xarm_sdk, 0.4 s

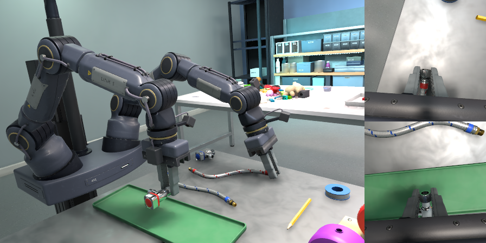R 600 -121 66, 0 0 -100, 100 0 0, 20. L 735 164 16, 34 3 -94, 9 -100 0, 18. Camera 1044 -550 380, -64 72 -24, 76 64 -11
right.set_servo_cartesian([600.0, -121.3, 65.8, 179.9, 0.1, 89.8])
right.set_gripper_position(154)
left.set_servo_cartesian([734.8, 163.8, 16.4, 179.9, -20.2, 5.1])
left.set_gripper_position(142)

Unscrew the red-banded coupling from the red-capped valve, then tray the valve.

right.set_servo_cartesian([600.0, -121.5, 66.1, 179.9, 0.2, 89.8])
right.set_gripper_position(0)
left.set_servo_cartesian([734.5, 164.3, 15.5, 179.9, -20.0, 5.1])
left.set_gripper_position(282)
